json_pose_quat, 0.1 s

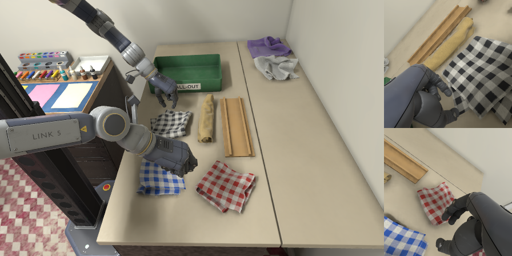R 512 -251 127, -1 10 -99, 100 6 -1, 32, tips 15 23 125, 24 70 126, 6 70 125, -10 41 66, -22 40 59. L 437 127 37, 1 0 -100, -97 25 -1, 13, tips 15 -27 125, 16 -65 125, 6 -44 74, -10 -40 66, -21 -39 60. Base. Camera 602 -631 641, -8 71 -70, 100 4 -7
{"right": {"position": [0.512, -0.251, 0.127], "rotation": [0.040, -0.685, -0.727, -0.034], "gripper": 0.032, "thumb": [0.015, 0.023, 0.125], "index": [0.024, 0.070, 0.126], "middle": [0.006, 0.070, 0.125], "ring": [-0.010, 0.041, 0.066], "little": [-0.022, 0.040, 0.059]}, "left": {"position": [0.437, 0.127, 0.037], "rotation": [0.004, -0.612, 0.791, -0.004], "gripper": 0.013, "thumb": [0.015, -0.027, 0.125], "index": [0.016, -0.065, 0.125], "middle": [0.006, -0.044, 0.074], "ring": [-0.010, -0.040, 0.066], "little": [-0.021, -0.039, 0.060]}, "base": [0.000, 0.000, 0.000]}

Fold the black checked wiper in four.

{"right": {"thumb": [0.015, 0.022, 0.124], "middle": [0.006, 0.071, 0.126], "little": [-0.021, 0.040, 0.059]}, "left": {"position": [0.437, 0.126, 0.035], "rotation": [0.007, -0.612, 0.791, -0.006], "thumb": [0.015, -0.026, 0.125], "index": [0.015, -0.067, 0.125], "little": [-0.021, -0.039, 0.059]}}
